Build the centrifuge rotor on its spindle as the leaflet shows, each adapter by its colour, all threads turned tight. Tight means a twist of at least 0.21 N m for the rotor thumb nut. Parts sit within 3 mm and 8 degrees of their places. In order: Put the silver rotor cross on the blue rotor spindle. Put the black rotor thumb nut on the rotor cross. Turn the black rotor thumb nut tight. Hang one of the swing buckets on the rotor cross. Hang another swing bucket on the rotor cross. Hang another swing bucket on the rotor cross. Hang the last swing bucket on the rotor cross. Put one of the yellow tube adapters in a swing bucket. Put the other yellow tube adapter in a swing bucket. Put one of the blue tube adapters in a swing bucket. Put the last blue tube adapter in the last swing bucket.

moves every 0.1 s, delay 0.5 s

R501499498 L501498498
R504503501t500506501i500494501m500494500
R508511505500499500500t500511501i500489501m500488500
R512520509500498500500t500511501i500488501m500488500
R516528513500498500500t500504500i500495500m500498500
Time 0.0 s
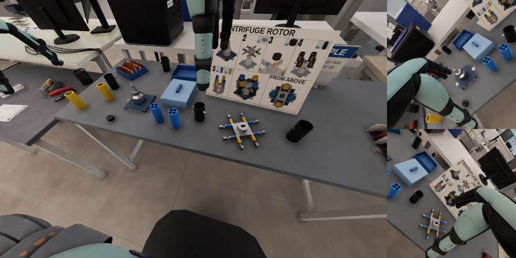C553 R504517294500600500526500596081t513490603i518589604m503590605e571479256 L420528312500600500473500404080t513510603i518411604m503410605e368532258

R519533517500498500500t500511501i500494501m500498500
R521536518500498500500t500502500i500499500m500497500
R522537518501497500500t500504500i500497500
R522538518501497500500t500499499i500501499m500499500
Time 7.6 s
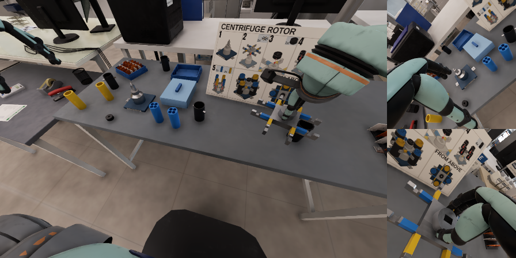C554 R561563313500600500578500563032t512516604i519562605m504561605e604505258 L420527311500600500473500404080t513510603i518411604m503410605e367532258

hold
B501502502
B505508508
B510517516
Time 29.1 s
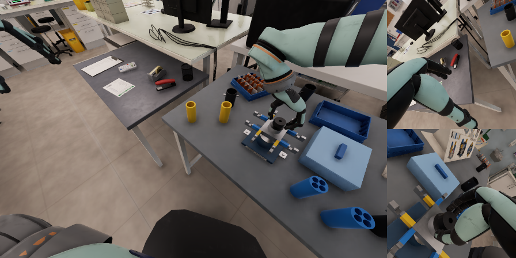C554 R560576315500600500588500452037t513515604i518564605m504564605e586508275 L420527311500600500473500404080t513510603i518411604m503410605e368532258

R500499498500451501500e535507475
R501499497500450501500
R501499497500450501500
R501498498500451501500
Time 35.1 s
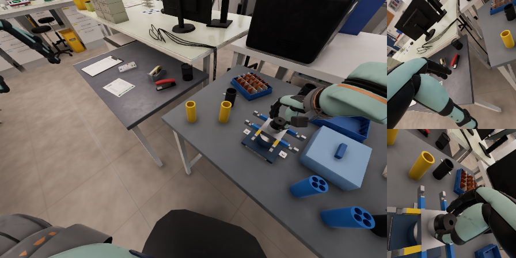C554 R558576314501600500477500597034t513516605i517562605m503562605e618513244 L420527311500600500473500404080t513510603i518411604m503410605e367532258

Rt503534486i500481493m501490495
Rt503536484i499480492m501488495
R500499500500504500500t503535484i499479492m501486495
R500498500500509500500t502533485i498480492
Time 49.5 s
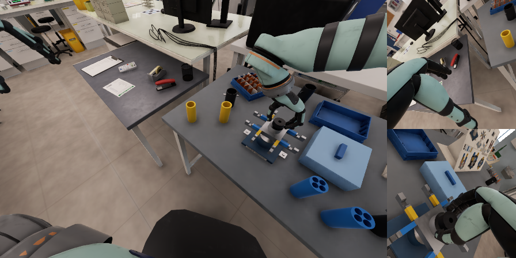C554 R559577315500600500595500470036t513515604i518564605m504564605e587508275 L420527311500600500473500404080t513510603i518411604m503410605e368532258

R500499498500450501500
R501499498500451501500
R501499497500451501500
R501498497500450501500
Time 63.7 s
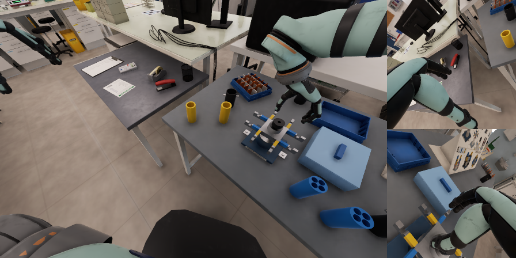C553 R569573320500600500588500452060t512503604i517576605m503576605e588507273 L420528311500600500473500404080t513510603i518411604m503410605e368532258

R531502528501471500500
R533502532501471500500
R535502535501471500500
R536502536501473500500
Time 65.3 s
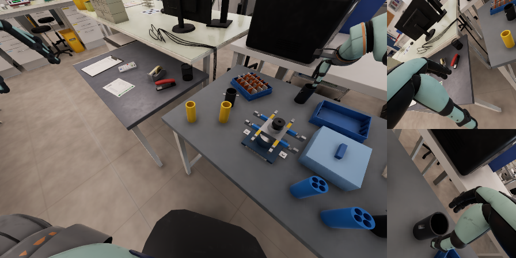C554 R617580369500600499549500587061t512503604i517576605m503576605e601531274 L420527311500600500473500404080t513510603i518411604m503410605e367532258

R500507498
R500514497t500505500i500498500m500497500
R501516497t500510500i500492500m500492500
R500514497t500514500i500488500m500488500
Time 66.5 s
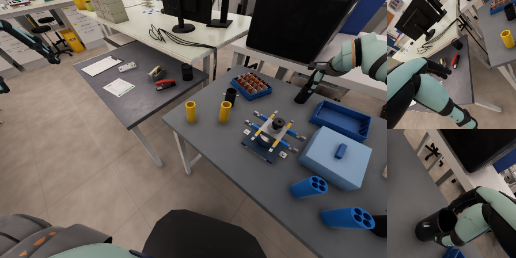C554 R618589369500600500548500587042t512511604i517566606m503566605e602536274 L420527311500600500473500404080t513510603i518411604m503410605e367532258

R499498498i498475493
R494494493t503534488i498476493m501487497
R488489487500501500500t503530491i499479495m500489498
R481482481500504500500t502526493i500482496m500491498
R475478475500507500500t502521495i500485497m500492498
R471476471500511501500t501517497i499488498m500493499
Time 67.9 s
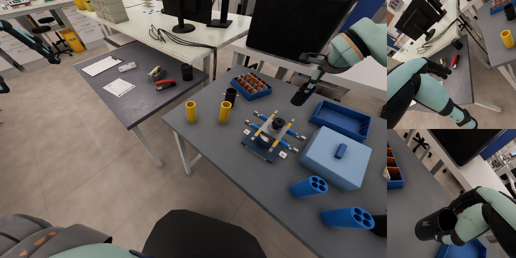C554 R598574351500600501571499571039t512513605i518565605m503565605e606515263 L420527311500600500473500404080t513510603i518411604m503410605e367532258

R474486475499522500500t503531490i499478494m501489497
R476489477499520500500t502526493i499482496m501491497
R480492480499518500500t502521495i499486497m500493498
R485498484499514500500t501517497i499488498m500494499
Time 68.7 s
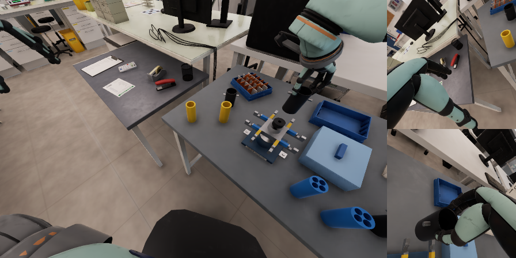C554 R574562328501600501600499510038t512514604i518565605m504565605e592500266 L420527311500600500473500404080t513510603i518411604m503410605e368532258

R501498499500500500500t503533490i499479495m501489497
Rt504535488i499478494m501488496
R501500499499498500500t504535488i499477493m501487496
R501502499498497500500t503534489i499477494
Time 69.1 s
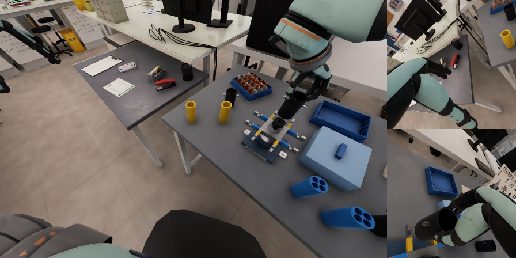C554 R571563326500600500600500501039t512513604i518565605m503565606e590500267 L420527311500600500473500404080t513510603i518411604m503410605e368532258

R501505499498498500500t503532490i499478494m500488497
R501508498t502528492i500481495m500490497
R501510498500499500500t502524494i500484497m500492498
R501512499t501521496i500486498m501493499
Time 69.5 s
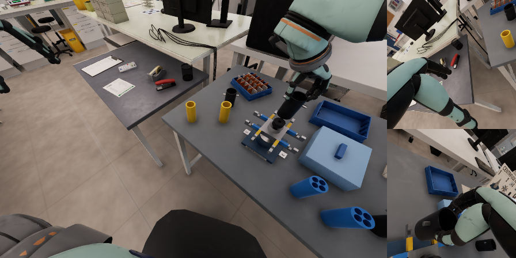C554 R571563326500600499600500503038t513514604i517565605m504564605e590500268 L420527311500600500473500404080t513510603i518411604m503410605e368532258

R501517499t501518497i499488498m501494499e503514508
R501522498t501517497i499489498e504517509
R501522498t501515497i499490498m500494498
R501519499t501518496i499488498
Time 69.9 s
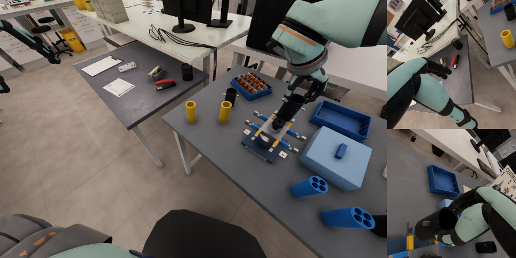C554 R571567326501600497600500505038t513513604i518565605m503564605e590502269 L420527311500600500473500404080t513510603i518411604m503410605e368532258

R500514499t502525494i499484497m500491498
R500509498t503532491i500479495m501489497
Rt503536488i500476494m501487497
Rm501487496
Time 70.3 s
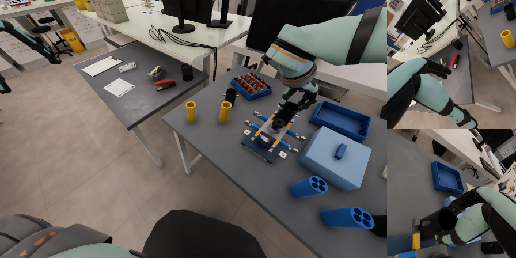C553 R571576326501600497600499505039t512513605i518565605m504564606e592508272 L420528311500600500473500404080t513510603i518411604m503410605e367532258

R501499499t503534489i499478494m500488497
Rt503531491i498480495m500489497
Rt502522495i498486497m500492498
Rt501508499i500495499m500497499
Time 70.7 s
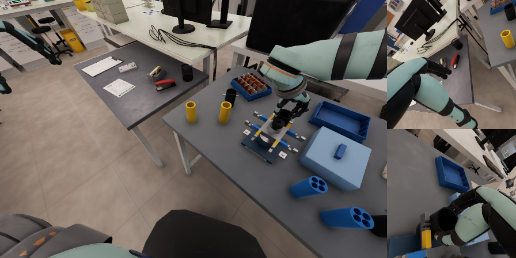C554 R571582326501600497600499505038t512513604i518565605m504564605e592511273 L420528311500600500473500404080t513510603i518411604m503410605e367532258

R501498499t500499500i501500500m501500500
Ri501501500m500501500
Rt500499500i500502500m500502500
Rt500499500i500503500m500503500
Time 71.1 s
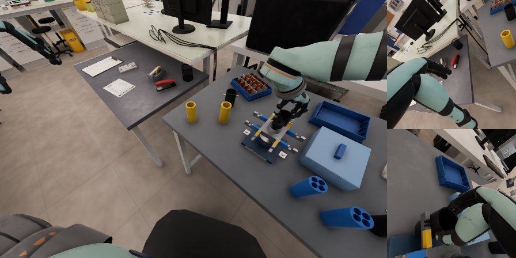C553 R571582326501600497600500505038t512513605i518565606m504564606e592511273 L420528311500600500473500404080t513510603i518411604m503410605e368532258

Rt501495500i500506500m500506500
Rt501493500i500507500m500506500
Rt501495500i499504500
Rt500498500
Rt500501500
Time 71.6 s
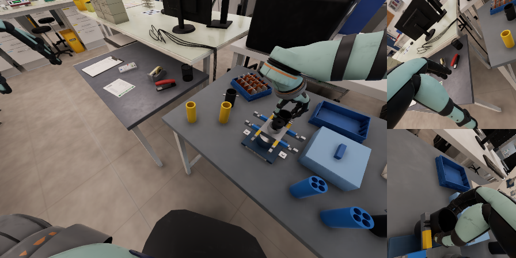C553 R571582326501600497600500505043t512511605i519567606m504566606e592511273 L420528311500600500473500404080t513510603i518411604m503410605e367532258

hold
hold
R497489502500497500500
R493479507500493500500
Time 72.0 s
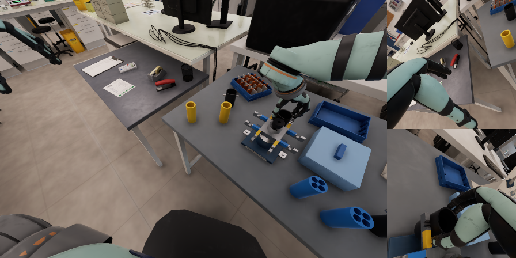C553 R571582326501600497600500505055t512505605i518573606m504572606e592511273 L420528311500600500473500404080t513510603i518411604m503410605e367532258

R485478517501485500500
R476481527501476500500t500497500i500503500m500504500
R471487532501471500500t500496500
R469491535501469501500
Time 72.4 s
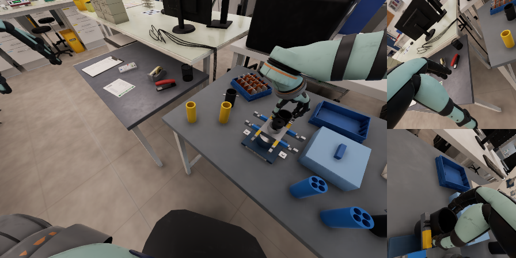C553 R571581326501600497600500506054t512506605i518573606m504572606e592510273 L420528311500600500473500404080t513510603i518411604m503410605e367532258

R469495536501468501500
R469498536502468501500
R468501536502468502500
R469505536501469502500
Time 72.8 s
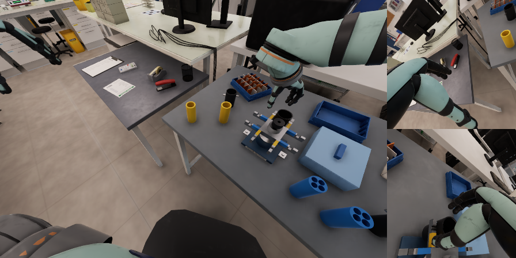C553 R561573338502600498592499538058t512504605i518575606m504575606e586508275 L420528311500600500473500404080t513510603i518411604m503410605e368532258

R471510533501471501500
R475515528502474501500
R484518519502483502500
R493517509502491501500
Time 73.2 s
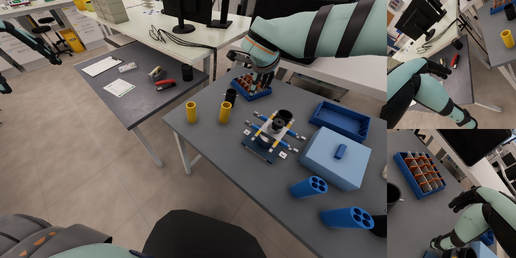C554 R549572352502600499569500573061t512502605i518576606m504576606e579513281 L420528311500600500473500404080t513510603i518411604m503410605e368532258

R498510502
R500502499501499501500
hold
hold
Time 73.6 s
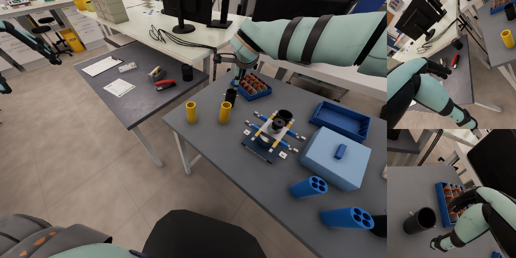C554 R536578367501600499533501594061t512502605i518576606m504576606e574523286 L420528311500600500473500404080t513510603i518411604m503410605e368532258

R502507498
R502515498t500502500i500498500m500498500
R501517498t500507500i500493500m500492500e500515504
R501515498t500511500i500489500m500488500
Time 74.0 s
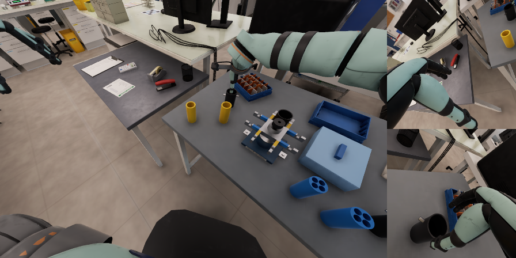C554 R535581368500600500529500596061t512502605i518576606m504576606e574525286 L420528311500600500473500404080t513510603i518411604m503410605e368532258

R501508499t500511500i500489500m500488500
Rt500509500i500496500m500494500
Rt500499500m500499500
Rt501513498i500491498m500495498
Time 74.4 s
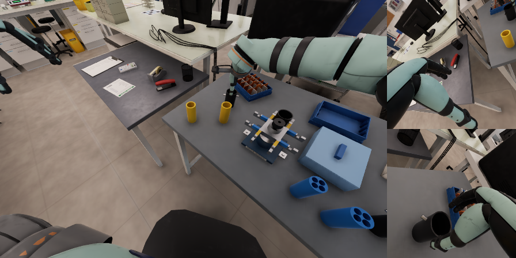C554 R536586368500600500529500596060t512503605i518575606m504576606e575528287 L420528311500600500473500404080t513510603i518411604m503410605e368532258

Rt502527494i499481496m500490497
Rt503537488i499476493m500486496
Rm500487496
Rt504538486i499475492m500484495
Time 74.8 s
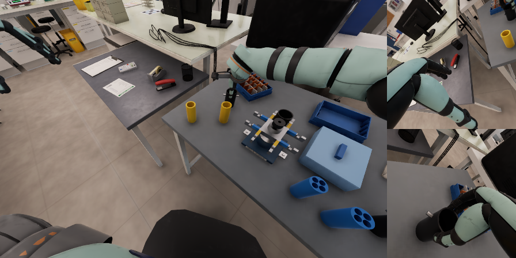C554 R536589368500600500529500596043t512511605i518566606m504566606e575530287 L420527311500600500473500404080t513510603i518411604m503410605e368532258

R501497498t503536487
R502489495500501500500t503533489i500477494m501486496
R503480492500503500500t502528492i501480495m501488497
R507471486500505500500t501523495i501484497m501490498
R510465479500507500500t500518496i500488498m501492498
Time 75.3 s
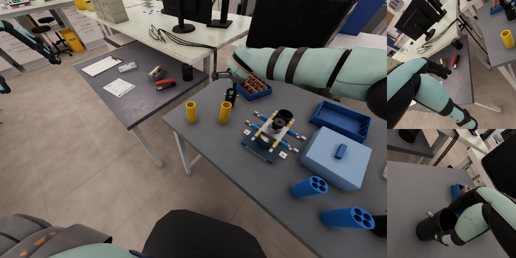C554 R536589368500600500529500596038t513513605i517564605m503564605e575530287 L420527311500600500473500404080t513510603i518411604m503410605e368532258

R513462474500508500500t500514498i499490499m501493499
R514461471500510500500t499511498i499492499m501494499
R514462469499511500500t500513498
R514463469499511500500t501519497i499489498m500493498
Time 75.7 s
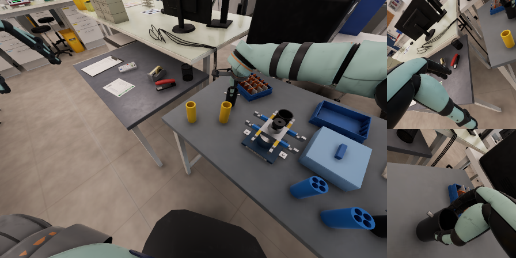C554 R536584366500600500532500595038t513513605i518563605m503564605e577524285 L420527311500600500473500404080t513510603i518411604m503410605e368532258

R514466471499510500500t502525494i499485496m500490497
R512469474499509500500t502529492i499482495m500489496
R510476480499507499500
R507483486499505499500t502529492m501489497
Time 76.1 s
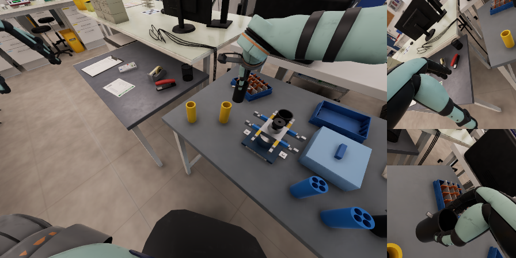C554 R542568354500600501545499589040t512511605i518563606m504564606e584511278 L420527311500600500473500404080t513510603i518411604m503410605e368532258

R504491492500503500500
R502496497t502527493i500483496m501490497
Rt502525494i500485496
R501498499499500500500t501523495i500486497m500491498
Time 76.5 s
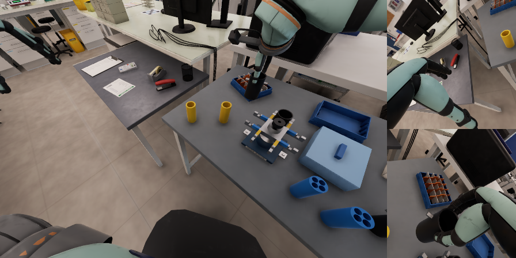C554 R547554343500600501557499582038t512512604i517563605m503563605e588501270 L420527311500600500473500404080t513510603i518411604m503410605e368532258

Rt501521496i499488497m500492498
R500498498t501520496
Rt501519497i499489498
hold
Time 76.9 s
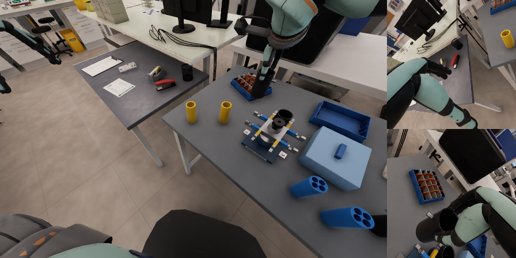C554 R548552341500600501560499580038t512512604i518563605m504564605e588500269 L420527311500600500473500404080t513510603i518411604m503410605e368532258

Rt502523495i500487497 B498504496
Rt502526494i499485496m500490497 B493514484
Rt502527493i499484496 B487527467
Rt503529493i499483496m501489497 B481539454
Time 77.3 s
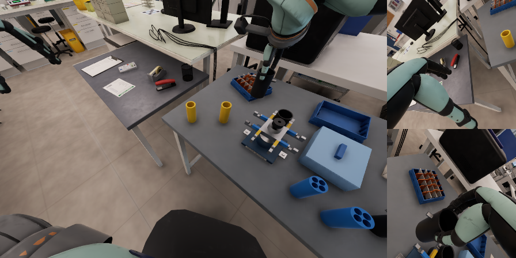C554 R548552340500600500560500580039t512512604i518563605m503564606e588500269 L420527311500600500473500404080t513510603i518411604m503410605e368532258

Rt503529492m501489497 B478546446
B478548443
Rt502528493 B479544448
Rt502526494i499484496m500490497 B483535458
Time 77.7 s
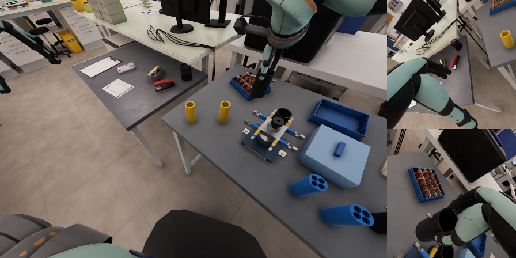C554 R548552340499600500560501580039t512512604i518563605m503564605e584499266 L420527311499600500473500404080t513510603i518411604m503410605e364532259

Rt502524494i499485496 B489523472
Rt502522495i499486497m500491498
Rt501521496i500487498
Rt501520496i500488498m501492498
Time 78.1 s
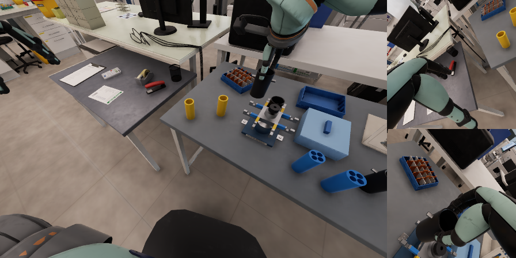C553 R548551341500600500560500580038t512513604i518563605m504564606e587500267 L420528311501600500473500404080t513510603i518411604m503410605e367532261

hold
Rt501519497
hold
Rt502522496i499487497
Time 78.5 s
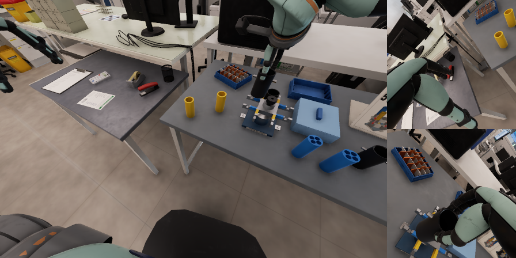C554 R549552341500600500560500580039t512512604i517563605m503564606e589500268 L421528311500600500473500404080t513510603i518411604m503410605e369531259

Rt502524495i499486497m500491498
Rt502525494
Ri499485496
R501499496
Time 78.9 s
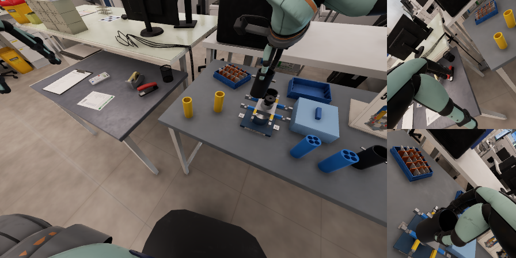C554 R548551340500600500560500580039t512512604i518563606m504564606e588500269 L420527311500600500473500404080t513510603i518411604m503410605e367532258

R504503488m500490497
R508508480
R512515473
R513519470500500499500t502523495i500486497m501491497
